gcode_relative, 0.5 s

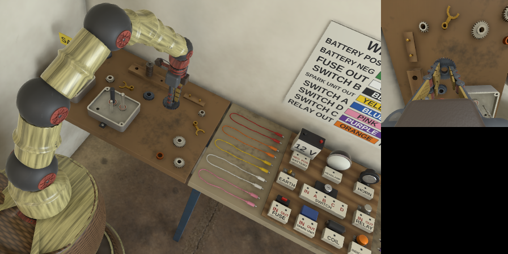R 633 -97 82, 0 0 -100, -100 -7 0, 25. Base. Camera -192 -467 1169, 56 18 -81, 50 -85 16

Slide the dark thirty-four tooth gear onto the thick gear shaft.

G91 G1 X-55.7 Y86.5 Z60.9 A0.1 B-0.3 C0.5 S0.0
